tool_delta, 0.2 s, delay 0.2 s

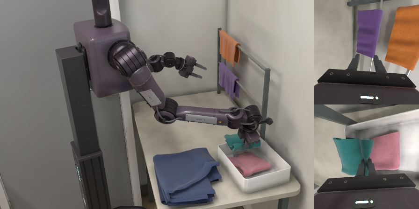R 339 977 1383, -2 94 34, 26 33 -91, 8. L 193 815 1861, 85 50 20, 48 -87 11, 43. Base. Camera 1081, -3 47 88, 100 7 0

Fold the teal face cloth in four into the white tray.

R501535509514495501496 B500500500
